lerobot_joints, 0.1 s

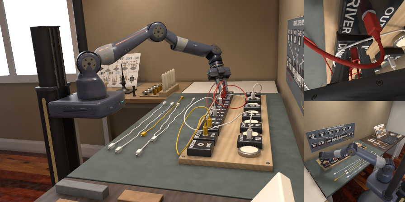R joints -34 75 32 -37 79 105, 664 256 889, 28 -52 -80, 88 48 0, 21. Torso joints 525. Base. Camera 815 -1194 1187, -34 91 -22, 94 33 -7
{"j1.pos": -34.5, "j2.pos": 75.3, "j3.pos": 32.4, "j4.pos": -36.9, "j5.pos": 79.4, "j6.pos": 105.4, "grip.pos": 19, "t1.pos": 524.5, "forward.pos": 0.0, "left.pos": 0.0, "turn_left.pos": 0.0}

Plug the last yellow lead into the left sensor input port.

{"j1.pos": -34.5, "j2.pos": 72.4, "j3.pos": 31.6, "j4.pos": -33.4, "j5.pos": 81.8, "j6.pos": 103.8, "grip.pos": 19, "t1.pos": 524.6, "forward.pos": 0.0, "left.pos": 0.0, "turn_left.pos": 0.0}
